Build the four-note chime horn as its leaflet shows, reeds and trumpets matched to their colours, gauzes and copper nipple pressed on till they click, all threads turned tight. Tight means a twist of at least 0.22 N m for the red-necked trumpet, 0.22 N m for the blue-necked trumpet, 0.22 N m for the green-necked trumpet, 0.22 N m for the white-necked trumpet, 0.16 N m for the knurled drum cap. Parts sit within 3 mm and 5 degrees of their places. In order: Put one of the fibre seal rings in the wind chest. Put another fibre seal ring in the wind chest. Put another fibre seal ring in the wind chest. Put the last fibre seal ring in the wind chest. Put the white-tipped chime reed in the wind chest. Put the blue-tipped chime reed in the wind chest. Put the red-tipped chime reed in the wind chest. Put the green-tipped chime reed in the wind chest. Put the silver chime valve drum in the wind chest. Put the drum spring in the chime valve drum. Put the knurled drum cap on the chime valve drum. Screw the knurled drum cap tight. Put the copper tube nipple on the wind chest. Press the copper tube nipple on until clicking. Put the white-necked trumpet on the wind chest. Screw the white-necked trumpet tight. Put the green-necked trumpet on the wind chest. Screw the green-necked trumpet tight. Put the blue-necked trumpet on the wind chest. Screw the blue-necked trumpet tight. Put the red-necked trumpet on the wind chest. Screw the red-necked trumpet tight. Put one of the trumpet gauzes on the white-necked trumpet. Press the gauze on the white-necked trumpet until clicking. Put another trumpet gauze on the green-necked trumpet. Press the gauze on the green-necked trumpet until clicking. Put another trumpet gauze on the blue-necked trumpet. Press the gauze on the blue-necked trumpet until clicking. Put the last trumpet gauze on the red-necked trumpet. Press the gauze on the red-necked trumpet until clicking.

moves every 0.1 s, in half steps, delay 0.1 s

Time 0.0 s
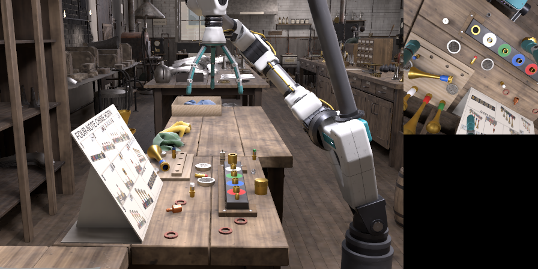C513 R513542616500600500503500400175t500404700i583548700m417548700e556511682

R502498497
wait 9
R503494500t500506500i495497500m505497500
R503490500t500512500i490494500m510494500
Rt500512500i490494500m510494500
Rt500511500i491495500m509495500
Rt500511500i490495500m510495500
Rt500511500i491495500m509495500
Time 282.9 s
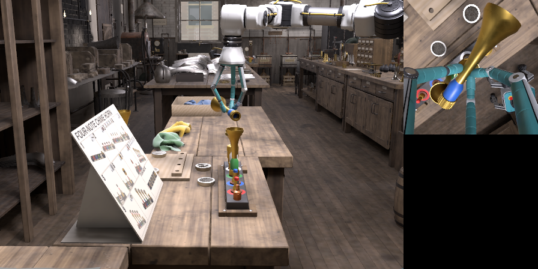C513 R526557608498600507594499533009t500479699i503504699m495503698e580478680

hold
Ri485478489m513485492
hold
hold
R507484483503488510500
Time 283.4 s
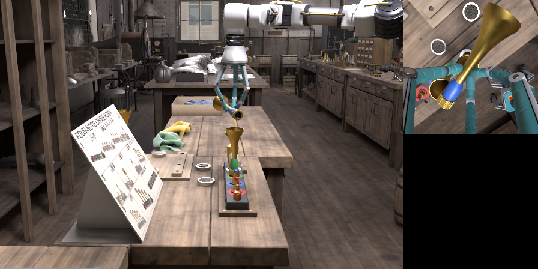C513 R528556607498600507594500533009t500479699i503503699m494502698e580478680

R509474462506474519500
R516474435516458533500
R517482419522448545500
R521496414528442551500
R518504418530444555500
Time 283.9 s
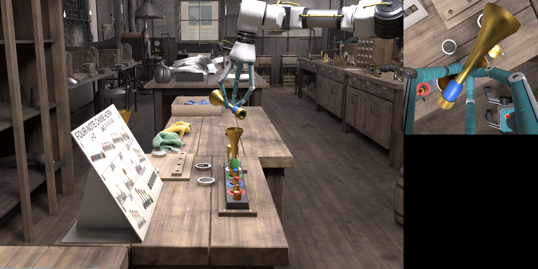C513 R528553598479597512584512553009t500479699i503503699m494502698e577482675

R519512428529446557500i485479490m512485493
R519518435528448558500
R517524444525450559500
R517530448524452560500
R515538454524456563500
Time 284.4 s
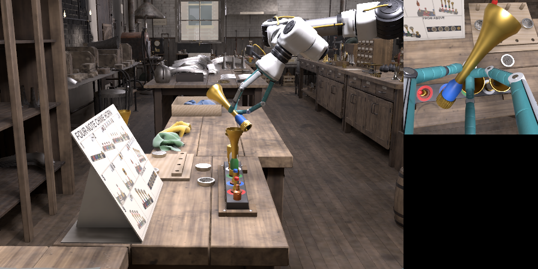C513 R528555582435575513547525585009t500478699i503503699m494502698e574497664

R513542458526458564500
R512548462527464566500
R512552469531468568500
R510560478533470567500
R509562484534468563500
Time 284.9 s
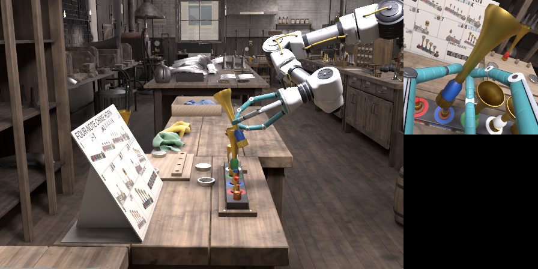C513 R528563572406535501507518598009t500478699i502503699m494502698e575514656

R507562490530470551500
R507556497525474534500
R504536501513484519500
hold
R503500500500498503500
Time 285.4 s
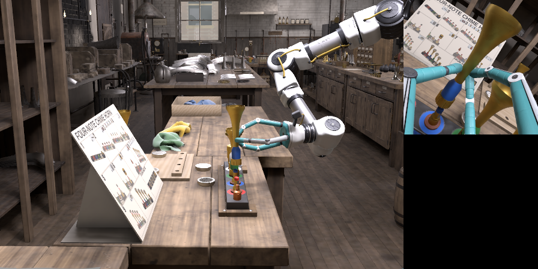C513 R529574569401502485485496599009t500478699i502503699m494502698e579525653

hold
hold
R502496501504500501500t501526491i487480490m512485492
R500498503507500500500
R500500503507500500500
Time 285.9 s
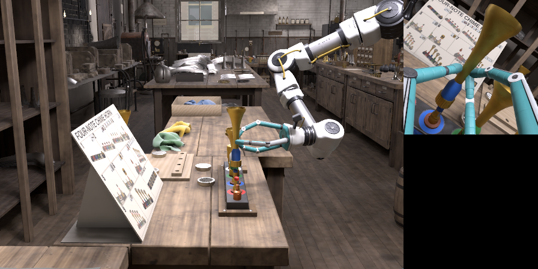C513 R529574569401501484484494598009t500478699i502503699m494502698e579525653

R502502501
hold
R503500500
hold
hold
hold
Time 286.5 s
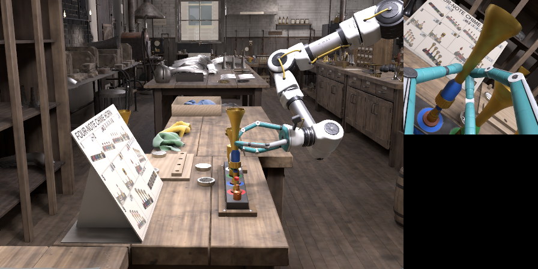C513 R529575569401502484484492598009t500478699i502503699m494502698e579525653

R503498502e498496496
R503504502500500503500e499500494
R503514502e500504493
R504524501
R504530501
R502532501
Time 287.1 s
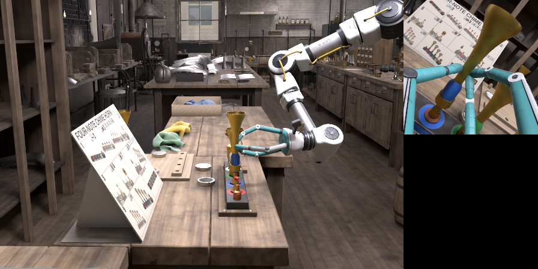C513 R529579569401500484484491598009t500478699i502503699m494502698e579526651

R504524501
R503514502
R504506501t501526491m511484493
R502504501
R503504500
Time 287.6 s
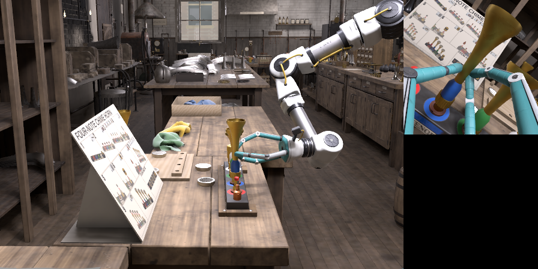C513 R529583570401500484484491598009t500478699i502503699m493501698e580529650

R503504500
R504504501
R504504501
hold
hold
